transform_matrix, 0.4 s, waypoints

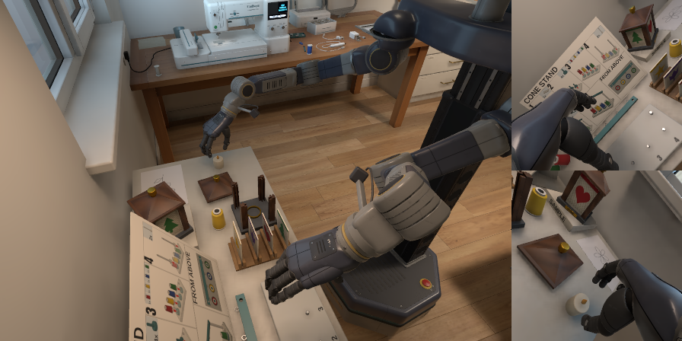R 609 -386 76, 12 -4 -99, 96 27 11, 56, tips 15 12 124, 23 82 125, 6 83 125, -10 40 66, -22 39 60. L 652 240 231, 0 0 -100, -92 40 0, 96, tips 15 12 123, 21 -106 124, 4 -106 125, -12 -107 122, -28 -104 102. Camera 834 446 728, -31 -68 -67, -90 43 -2
right matrix: -0.260 0.958 0.121 0.609 0.963 0.267 -0.043 -0.386 -0.073 0.105 -0.992 0.076; gripper: 0.056; thumb: 0.015 0.012 0.124; index: 0.023 0.082 0.125; middle: 0.006 0.083 0.125; ring: -0.010 0.040 0.066; little: -0.022 0.039 0.060
left matrix: -0.399 -0.917 0.001 0.652 -0.917 0.399 0.001 0.240 -0.001 -0.001 -1.000 0.231; gripper: 0.096; thumb: 0.015 0.012 0.123; index: 0.021 -0.106 0.124; middle: 0.004 -0.106 0.125; ring: -0.012 -0.107 0.122; little: -0.028 -0.104 0.102

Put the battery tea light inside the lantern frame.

right matrix: -0.261 0.959 0.111 0.611 0.962 0.267 -0.048 -0.384 -0.075 0.095 -0.993 0.027; thumb: 0.015 0.014 0.124; index: 0.023 0.080 0.125; middle: 0.006 0.081 0.125; little: -0.021 0.039 0.060
left matrix: -0.399 -0.917 0.001 0.652 -0.917 0.399 0.001 0.240 -0.001 0.000 -1.000 0.231
